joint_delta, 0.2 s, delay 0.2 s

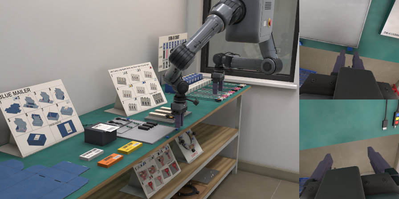R joints -29 -10 16 125 -10 -95 -9, 250 -300 911, 0 0 -100, 0 -100 0, 94. L joints 27 54 -76 108 -58 -43 126, 265 254 834, 0 0 -100, 0 -100 0, 22. Torso joints 586. Base. Camera -551 2058 1476, 47 -85 -25, -87 -49 1

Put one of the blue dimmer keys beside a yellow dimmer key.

R500500500499500501500500 L432489590496474478471500 B500500500
